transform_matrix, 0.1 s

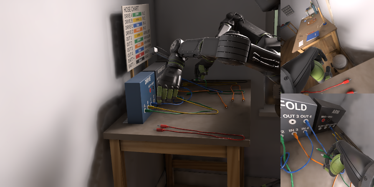R 420 -207 84, 15 10 -98, 53 -85 0, 1, tips 18 35 105, 19 56 107, 7 45 63, -10 43 56, -22 42 51. L 468 365 138, 24 0 -97, 0 -100 0, 9, tips 17 -30 107, 18 -64 108, 6 -43 74, -10 -40 66, -21 -40 60. Base. Camera 136 1535 504, 32 -91 -26, -95 -31 -7
right matrix: 0.833 0.531 0.154 0.420 0.521 -0.848 0.099 -0.207 0.183 -0.003 -0.983 0.084; gripper: 0.001; thumb: 0.018 0.035 0.105; index: 0.019 0.056 0.107; middle: 0.007 0.045 0.063; ring: -0.010 0.043 0.056; little: -0.022 0.042 0.051
left matrix: 0.972 0.002 0.236 0.468 0.002 -1.000 -0.002 0.365 0.236 0.003 -0.972 0.138; gripper: 0.009; thumb: 0.017 -0.030 0.107; index: 0.018 -0.064 0.108; middle: 0.006 -0.043 0.074; ring: -0.010 -0.040 0.066; little: -0.021 -0.040 0.060
base: 0.000 0.000 0.000

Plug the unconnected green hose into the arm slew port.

right matrix: 0.780 0.610 0.142 0.410 0.599 -0.793 0.113 -0.222 0.182 -0.003 -0.983 0.065; gripper: 0.000; thumb: 0.020 0.049 0.099; index: 0.022 0.042 0.098
left matrix: 0.972 0.002 0.236 0.468 0.003 -1.000 -0.002 0.365 0.236 0.003 -0.972 0.138; index: 0.017 -0.064 0.108; ring: -0.010 -0.040 0.065
